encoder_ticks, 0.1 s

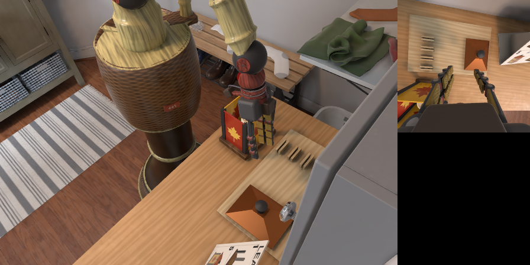R joints -19 4 56 92 -19 15 8, 547 151 222, 26 0 -97, 47 -87 13, 56. Torso joints 381. Camera 973 -172 956, -60 20 -78, 44 89 -10
1835,2090,2680,3093,1827,2220,2136,56,381

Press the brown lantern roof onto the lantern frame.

1854,2100,2701,3051,1836,2226,2266,56,381
